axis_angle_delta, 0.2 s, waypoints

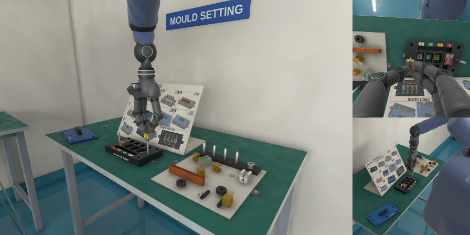R 671 -186 912, 0 0 -100, -30 95 -1, 5, tips 0 -15 177, 15 13 178, -15 13 178. Base. Camera 378 -854 1136, 51 82 -26, 85 -53 -1

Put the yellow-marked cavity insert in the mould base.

position: -2.5 5.4 -0.3; rotation: 0.63 0.78 0.08 0.4; gripper: 0.0; thumb: 0.0 1.8 -0.9; index: 0.0 -1.5 -0.6; middle: 0.0 -1.4 -0.6
base: 0.0 0.0 0.0
